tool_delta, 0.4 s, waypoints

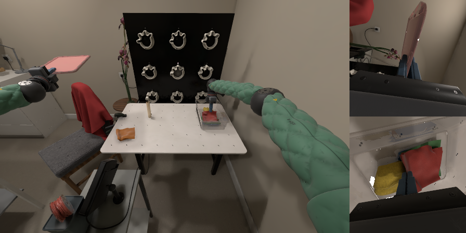R 298 581 865, 3 96 -29, 1 -29 -96, 2. L -636 207 677, -22 -11 97, 2 -99 -11, 6. Base. Head 2 36. Camera 644, 0 60 80, 100 0 0

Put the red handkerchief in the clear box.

R501499495502500500522 L500500500500500500499 B500500500 E500500
